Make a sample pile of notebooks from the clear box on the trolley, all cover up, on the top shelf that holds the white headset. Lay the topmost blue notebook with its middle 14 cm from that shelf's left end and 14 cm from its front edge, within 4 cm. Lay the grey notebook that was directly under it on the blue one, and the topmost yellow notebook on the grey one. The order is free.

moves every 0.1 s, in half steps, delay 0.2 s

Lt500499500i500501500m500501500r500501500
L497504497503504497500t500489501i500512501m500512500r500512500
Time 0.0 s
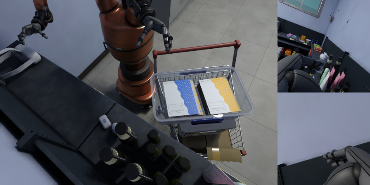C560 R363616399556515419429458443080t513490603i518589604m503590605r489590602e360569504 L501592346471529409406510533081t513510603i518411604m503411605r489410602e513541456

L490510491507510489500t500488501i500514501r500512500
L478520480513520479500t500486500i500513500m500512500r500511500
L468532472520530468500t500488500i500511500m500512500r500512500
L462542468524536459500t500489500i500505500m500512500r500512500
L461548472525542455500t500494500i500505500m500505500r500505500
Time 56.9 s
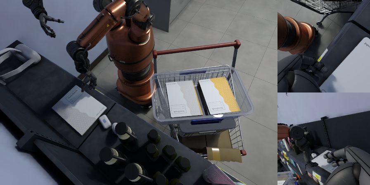C560 R380624427589540480480495402080t513490603i518589604m503590605r489590602e383582520 L419664355459569440461427443058t513496605i518425606m504425605r489424603e480594418

L575494565498448501500
L586498562500440502500m500499500
L598506544501438502500
L609514524503438503500
L620522506505436503500
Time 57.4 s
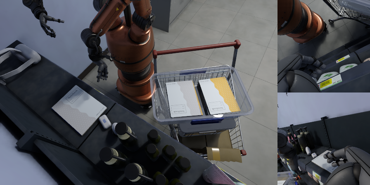C560 R380624428589540480480495402080t513490603i518589604m503590605r489590602e383582520 L441664369491567427493426433066t512500605i518421605m504422605r490421602e493582431

L627528495507436504500
L630530490507436504500
L628528490507438504500
L630528488507438504500
L630528488505436503500
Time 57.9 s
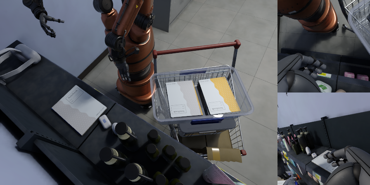C560 R380624428589540480480495402080t513490603i518589604m503590605r489590602e383582520 L480672369534572439539431439066t512500605i518421605m504421605r490421602e503581436

L630528488506436501500
L630528488505438503500
L630528488505440505500
L633528487500438508500
L633528487492440515500
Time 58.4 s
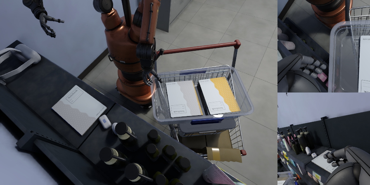C560 R380624428589540479480495402080t513490603i518589604m503590605r489590602e383582520 L512679367557576468568435465066t512500605i518421605m504421605r490421602e509584432

L632526491483444519500
L632524491476448521500
L631526492472448522500
L634526491470448522500
L634524491468448523500
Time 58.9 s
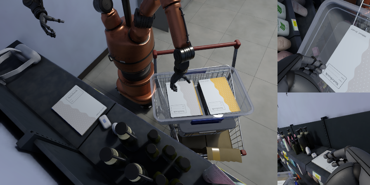C560 R380624428589540479480495402080t513490603i518589604m503590605r489590602e383582520 L548687365554583486584448516066t512500605i518421605m504421605r490421602e519590429

L631524492468448523500
L631526492470448524500
L621530492470452524500
L612534494470454522500
L597538497471456518500
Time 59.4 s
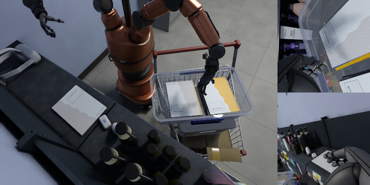C560 R380624428589540480480495402080t513490603i518589604m503590605r489590602e383582520 L586696363541590485569480570066t513500605i518421605m504421605r490421602e537603426

L587544498472460516500
L577548498472462516500e550564504
L573552497472462516500
L568550498474466514500
L560544500479470511500
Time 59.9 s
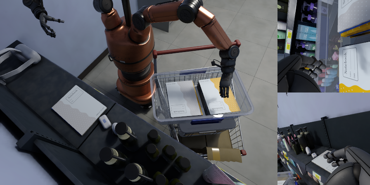C560 R380624428589540480480495402080t513490603i518589604m503590605r489590602e383582520 L607707363536591477541506591066t513500605i518421605m504421605r490421602e552620427

L542530498484478508500
L525520498488486505500
L513510499493492502500
hold
L498498500500500500500
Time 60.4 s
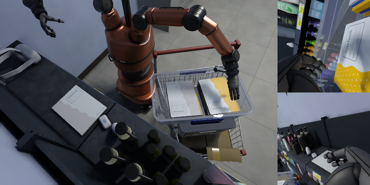C560 R380624428589540480480495402080t513490603i518589604m503590605r489590602e383582520 L617714362534590472523521595066t513500605i518421605m504421605r490421602e558631430

L498498500
hold
L500502500
L502508500
L504516499
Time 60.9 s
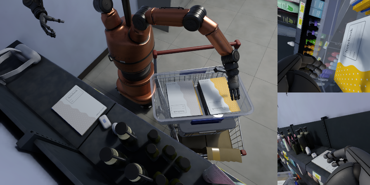C560 R380624428589540479480495402080t513490603i518589604m503590605r489590602e383582520 L617715362534590472523521595066t513500605i518421605m504421605r490421602e558631430

L509526498
L511532498
L511528498500498498500
L506520499
L502510500
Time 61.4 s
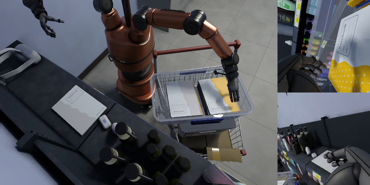C560 R380624428589540480480495402080t513490603i518589604m503590605r489590602e383582520 L620722362535590472522521595066t513500605i518421605m504421605r490421602e560638429

hold
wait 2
L500500498
hold
L500502500
L500504500
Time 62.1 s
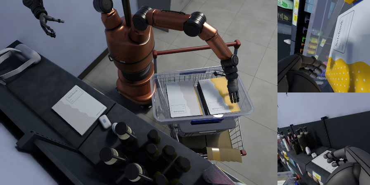C560 R380624428589540479480495402080t513490603i518589604m503590605r489590602e383582520 L620723362535590472522521595066t513500605i518421605m504421605r490421602e560640429

L500504500
L500504500
L500504500
L500506502
L500506502
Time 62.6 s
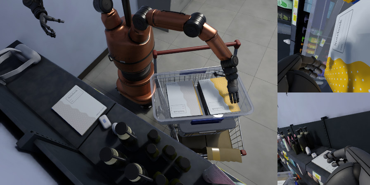C560 R380624428589540480480495402080t513490603i518589604m503590605r489590602e383582520 L620724362535590472522521595066t513500605i518421605m504421605r490421602e560641429

L500498500
hold
hold
hold
hold
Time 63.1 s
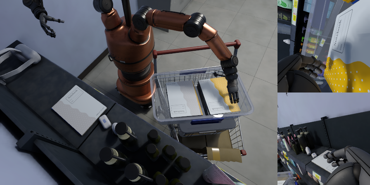C560 R380624428589540480480495402080t513490603i518589604m503590605r489590602e383582520 L620724362535590473522520595066t512500605i518421605m504421605r490421602e560641429

hold
L510498502500498502500
L519498505
L524498504
L522500501
L512504501
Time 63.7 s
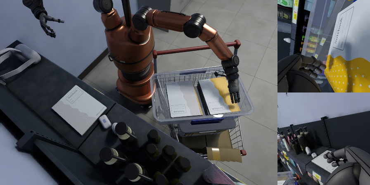C560 R380624428589540479480495402080t513490603i518589604m503590605r489590602e383582520 L623724362534590473521521595066t512500605i518421605m504421605r490421602e561644429

L502504500
L492502500
L484502498
L480500497
L478498497
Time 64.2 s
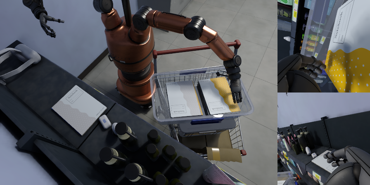C560 R380624428589540479480495402080t513490603i518589604m503590605r489590602e383582520 L624724362534590473521521595066t512500605i518421605m504421605r490421602e561644429

L486492499t502500500
L492484500
L484468500t502500500
L467456498502502500500
L457458498506510499500t499500500
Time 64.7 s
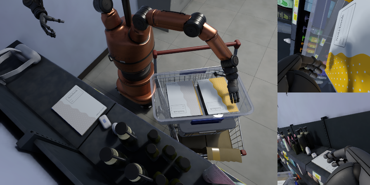C560 R380624428589540480480495402080t513490603i518589604m503590605r489590602e383582520 L619721362534590473521521595066t513500604i518421605m504421605r490421602e560637429

L452470501513522497500t499500500
L456482504522532495500
L462490505528540494500
L463494508530544495500
L465494508530544495500
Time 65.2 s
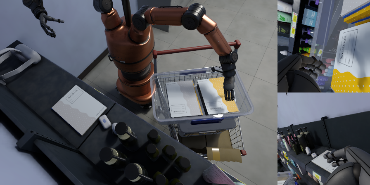C560 R380624428589540479480495402080t513490603i518589604m503590605r489590602e383582520 L608714362532592477539509591066t512500604i518421605m504421605r490421602e554627426

L465494508530544493500
L463494508530544493500
L463494508530544493500
L463496508530544495500
L461496507530544495500
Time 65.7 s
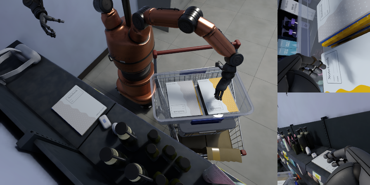C560 R380624428589540479480495402080t513490603i518589604m503590605r489590602e383582520 L599712365531595490573483566066t512500604i518421605m504421605r490421602e549627420

L463496508528544494500
L464494506529544492500
L464496506529542492500
L468496507526536494500
L476498507519528496500
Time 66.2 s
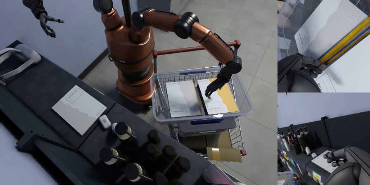C560 R380624428589540479480495402080t513490603i518589604m503590605r489590602e383582520 L588711367536593503591464519066t512500604i518421605m504421605r490421602e543630412

L487498503511516498500
hold
hold
L495518503498500501500t500495500i500505500m500505500r500504500
L492538506497500503500
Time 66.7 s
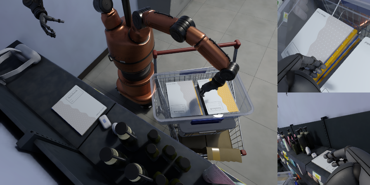C560 R380624428589540480480495402080t513490603i518589604m503590605r489590602e383582520 L585711368538592507592461503066t512500604i518421605m504421605r490421602e540630410

L495544505499498506500t500495500i500505500m500505500r500504500
L500540502500500508500t500498500i499500500m500501500r500505500
L502534500498500508500t500492500i500504500m500502500
L500532500499500506500t500497500i500503500m500503500
L500528502t501489500i500507500m500504500
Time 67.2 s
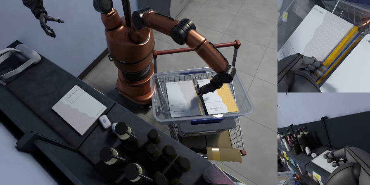C560 R380624428589540480480495402080t513490603i518589604m503590605r489590602e383582520 L584720369534594506594466504056t512495604i518426605m504426605r490428602e543637410

L500524500t500501500i500501500m500502500
L500520500501500496500
L502514500499500494500i500498500
L502510500500500490500
L502506500501500488500m500499500
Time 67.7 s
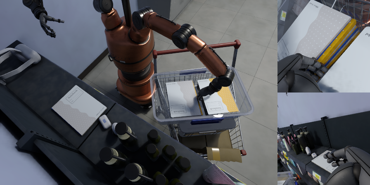C560 R380624428589540480480495402080t513490603i518589604m503590605r489590602e383582520 L584727369534594506594466504048t513490605i518430605m504430605r490429602e543641410

L502502500501500488500
L504498501501500488500
hold
Lm499498500
hold
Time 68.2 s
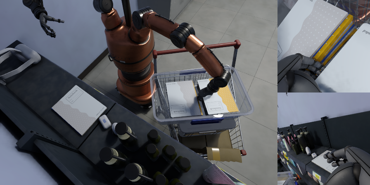C560 R380624428589540479480495402080t513490603i518589604m503590605r489590602e383582520 L585728369543590507590457504050t513492605i518430605m504430605r490429602e540638408

hold
L500498498499502498500
L500494498499502494500e485490492
L500490498500502490500
L500488500501500486500m501500500r500502500
L496486501501500480500t500492500i500505500m501502500r500505500
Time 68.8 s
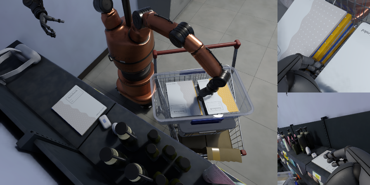C560 R380624428589540479480495402080t513490603i518589604m503590605r489590602e383582520 L585727369547588506588453503050t513492605i518429605m503428605r490429602e538636407

L494484501503502472500t501483498i500510499m501505499
L494484499502502467500t502474495i500515498m500508499r500504500
L494486499502500467500t502479494
L496488501502500466500t499509502i500498501m500503501r500502500
L498490501503502464500t498514504i500496501m500503501r500504500
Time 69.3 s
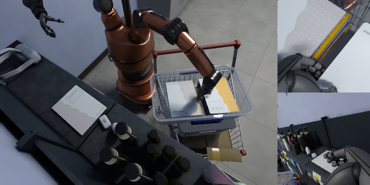C560 R380624428589540480480495402080t513490603i518589604m503590605r489590602e383582520 L585722369570571507571430501015t514467600i518442604m504436604r490434603e527626403

L500492500502502467500i500497501
L500494500501500471500t500503500i499500500m500504500r500504500
L502498500502500476500t501494499i500503500m500501500r500505500
L502500500501502480500t501487497i500507499m500501499
Lt501483496i500510498m500503499r500501499
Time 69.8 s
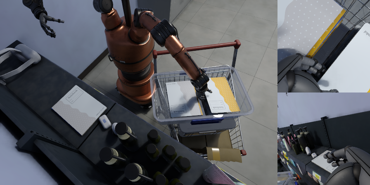C560 R380624428589540479480495402080t513490603i518589604m503590605r489590602e383582520 L585720369587549507550413499027t513478604i517439605m504439605r490440603e514625398

Lt499505501i500501500m500501500
Li500497501
Lr500499500
Li500498500
hold
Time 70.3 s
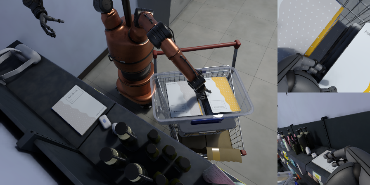C560 R380624428589540479480495402080t513490603i518589604m503590605r489590602e383582520 L586720369588547506547412499027t512479604i518440606m504440605r490440602e512626397

L504500501502498499500i500501500
L508500502503498497500m500501500
L510500502
L510500502500500498500
L512500503
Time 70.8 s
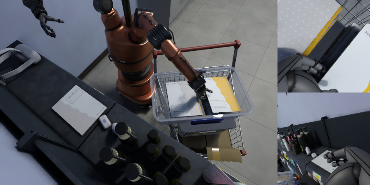C560 R380624428589540480480495402080t513490603i518589604m503590605r489590602e383582520 L587720369589546508546411498028t512480604i518439606m504440605r490440602e512628397

L512498501i500501499
L512498501
L510500500i500501499
L512500501
L512498501i500502500
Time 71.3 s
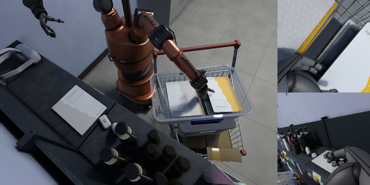C560 R380624428589540480480495402080t513490603i518589604m503590605r489590602e383582520 L590720369589545508545411498028t512480604i518440605m504440605r490440602e514629397

L512498503
L512498503
L510500502
Li500501500
hold
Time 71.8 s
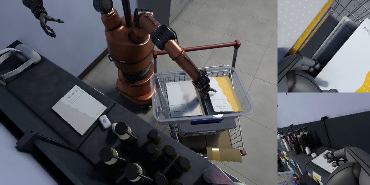C560 R380624428589540480480495402080t513490603i518589604m503590605r489590602e383582520 L593720370589545508545411498028t512480604i518441605m504440605r490440602e516629398

L500498500
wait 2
L500500498t501495500i500500501m500505500r500504500
L499502498500500498500i500499500
L498504500t500495500m500499500r500504500
L498504500t500496500m500498500r500504500
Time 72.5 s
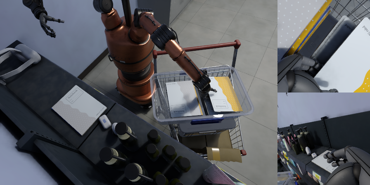C560 R380624428589540479480495402080t513490603i518589604m503590605r489590602e383582520 L593720370589545508545411498023t513477604i518440606m504443606r490443602e516630397

L498504501t500496500r500499500
L498504501t500496500r500499500
L498502501t500496500
L498502500t500496500
L498500500t500496500
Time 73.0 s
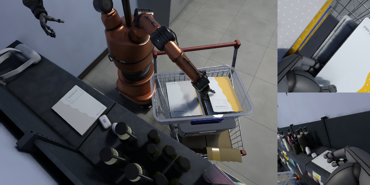C560 R380624428589540479480495402080t513490603i518589604m503590605r489590602e383582520 L592722370589544508545411498019t513472604i518439605m504441605r489442602e515631397

L500498500t500496500
Lt500496500
L500496500t500496500
L500484502499500498500t500498499i500501500m500501500
L498470501495500497500t501489496i500507499m500505499r500502499
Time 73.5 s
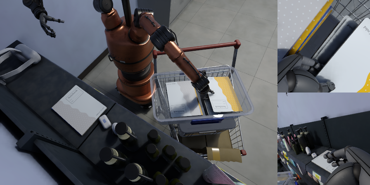C560 R380624428589540479480495402080t513490603i518589604m503590605r489590602e383582520 L592721370589544508545411498013t513465605i518439605m504441605r489442602e515630397

L496452501493498494500t502480490i500514497m500509498r500504499
L494438499495498495500t503475485i499516495m500510496r500504499
L490424500497498495500t503480487e470452513
L484412500497498495500t503480488i499514495m500509496r500504499e463446516
L478404499497500495500m500509497
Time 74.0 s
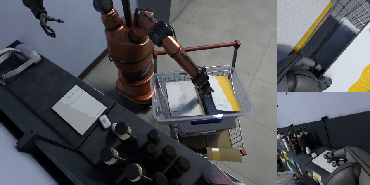C560 R380624428589540480480495402080t513490603i518589604m503590605r489590602e383582520 L591710369591541507541409502001t513458602i517445604m503444605r489444602e510620400

L478398499499500494500
L478400499
L480404499501498496500
L484426500501498496500
L487450501501500496500
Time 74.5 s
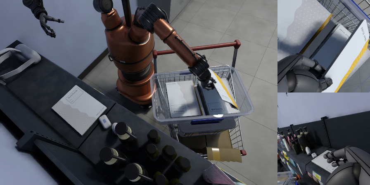C560 R380624428589540480480495402080t513490603i518589604m503590605r489590602e383582520 L585684369592538507538408503001t514459602i517445604m503446604r489447601e502604407

L494474501
L500492500
hold
hold
L486492499500502498500
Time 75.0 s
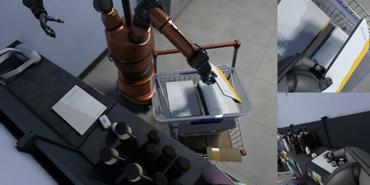C560 R380624428589540480480495402080t513490603i518589604m503590605r489590602e383582520 L584675369593537507536407503001t514459602i517445604m503446604r489447601e500601410

L467482498500506498500t501479487m501506498r501501500
L443470499500510498500e456472522
L422460500501514496500
L404452498501518496500
L396450498503522497500
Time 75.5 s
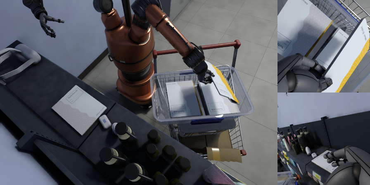C560 R380624428589540480480495402080t513490603i518589604m503590605r489590602e383582520 L572669368594535500535406499001t514459602i517445604m504446605r490447601e492595414

L391454501503526497500e439456564
L388458504502530499500e442460568
L386462505502536499500e449462576
L383466507502542499500e456466582
L381468508500544498500
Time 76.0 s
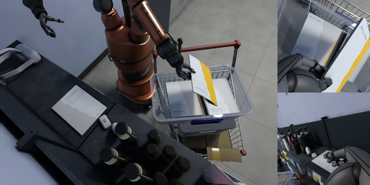C560 R380624428589540480480495402080t513490603i518589604m503590605r489590602e383582520 L546658367592534479533406490001t514459602i517445604m504446605r490447601e477583433

L381470508500544498500
L381470508502544499500
L385470507502544499500t500479488r500502500
L387470508502546499500
L385472507500548498500e500490560
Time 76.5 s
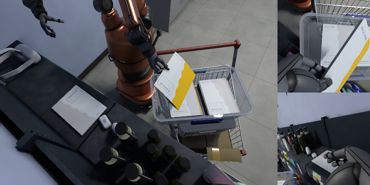C560 R380624428589540480480495402080t513490603i518589604m503590605r489590602e383582520 L510649368574534441524406475001t514459602i517445604m504446605r490448601e471577454

L389476508500548498500e506492551
L391476507500550498500i501513496r500503499e517490541
L394476505500552498500e525490533
L394478505500554498500e530492522
L394478505500554498500e533494510
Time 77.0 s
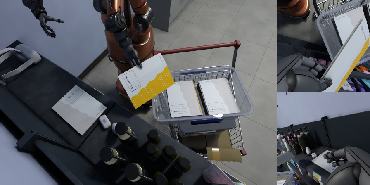C560 R380624428589540480480495402080t513490603i518589604m503590605r489590602e383581520 L482643369544534417510406467002t513459602i517445604m504446605r490448601e474574467

L394478503500552498500e531494499
L394478503500552500500e529496489
L395478501500552500500e527498480
L398480496500552498500e520500468
L403482485499550498500e508504457
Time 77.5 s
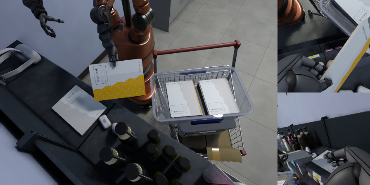C560 R380624428589540480480495402080t513490603i518589604m503590605r489590602e383582520 L452638370499535406492406466002t513459603i518445604m504446605r490448601e482573466

L409490466498548500500e490508446
L416498447500546500500e479514435
L423502436500542500500e477522425
L432506432498536500500e480528419
L441510437498530500500e490532415
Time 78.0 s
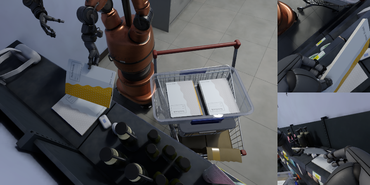C560 R380624428589540479480495402080t513490603i518589604m503590605r489590602e383582520 L423636360456536418475407473002t513459603i518445604m504446605r490448601e479576450

L450512443498524500500e500536414
L460514445500516502500e505540419
L465518448500510502500e500540430
L472516460500508502500e496534448
L481510475e498524467
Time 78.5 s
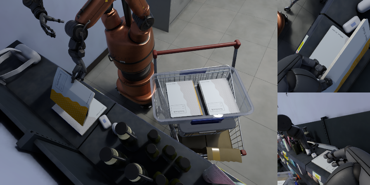C560 R380624428589540479480495402080t513490603i518589604m503590605r489590602e383581520 L409640344441536428470407479002t513459603i518445604m504446605r490448601e477586428

L492504490e500514484
L499500498
L500498500498502501500
hold
hold
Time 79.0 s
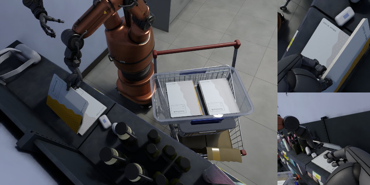C560 R380624428589540480480495402080t513490603i518589604m503590605r489590602e383582520 L406641341438535429470407480002t513459603i518445604m504446605r490448601e477590423

L502500500
L501504502500498500500
L501512504500496500500
L499524506500494502500e501504494
L499532506500492502500i499512496m500505498r500504498
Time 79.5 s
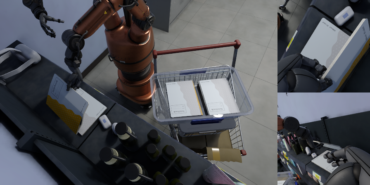C560 R380624428589540480480495402080t513490603i518589604m503590605r489590602e383582520 L406643341439535429470407480002t513459603i518445604m504446605r490448601e477589424

L501532506
L500528508
L504526509500498500500
L508526510500498502500
L511528513
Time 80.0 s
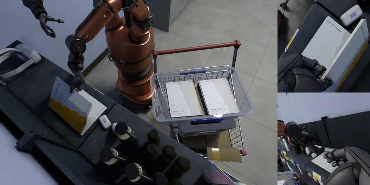C560 R380624428589540480480495402080t513490603i518589604m503590605r489590602e383582520 L406651343442535426471407478001t513459603i517445604m503446604r490449601e476590423

L514528518501500502500
L516532520
L516536520501498502500
L514540518501498502500
L512542517503500503500
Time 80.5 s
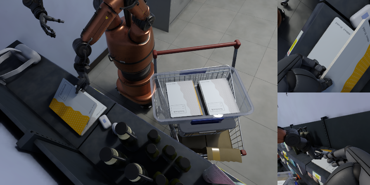C560 R380624428589540480480495402080t513490603i518589604m503590605r489590602e383582520 L410660347442534426473406478001t513459602i517445604m503446604r490448601e478589424

L511540515503500503500
L510536511
L506528510
L504520507502498500500t501484492i500509498m500505499r500504499
L507510504505496503500t500494498i500503500m500502500r500502500
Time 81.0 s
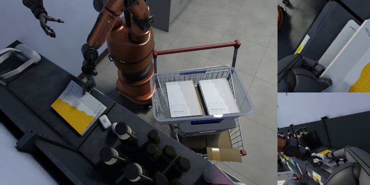C560 R380624428589540480480495402080t513490603i518589604m503590605r489590602e383582520 L412670350442534426475406476001t513459602i517445604m503445605r489447601e477589424

L510504500510496502500t500501500i500499500m500499500r500499500
L505500497518496494500t500503500i500497500m500497500r500498500
L499500496525498483500t500505500i500495500m500495500r500496499
L497500495530500476500t500526501i500483501m500485500r500486500
L497500497533500475500i500486501m500488500r501485500
